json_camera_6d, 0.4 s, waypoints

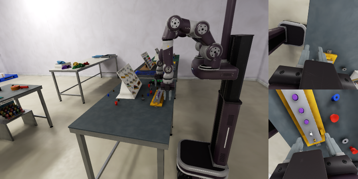R 253 -41 1370, 7 93 36, -88 -12 47, 67. L 246 63 1020, 7 93 37, -95 -5 31, 25. Base. Camera 569, -7 -93 -36
{"right": {"position": [0.253, -0.041, 1.370], "rotation": [-0.478, 0.345, -0.808, -0.876, -0.119, 0.468], "gripper": 0.067}, "left": {"position": [0.246, 0.063, 1.020], "rotation": [-0.303, 0.372, -0.877, -0.950, -0.048, 0.308], "gripper": 0.025}, "base": [0.000, 0.000, 0.000]}

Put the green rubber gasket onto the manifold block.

{"right": {"position": [0.275, -0.082, 1.471], "rotation": [-0.809, 0.270, -0.523, -0.584, -0.260, 0.769], "gripper": 0.067}, "left": {"position": [0.245, 0.062, 1.020], "rotation": [-0.303, 0.371, -0.878, -0.950, -0.049, 0.308], "gripper": 0.025}, "base": [0.000, 0.000, 0.000]}
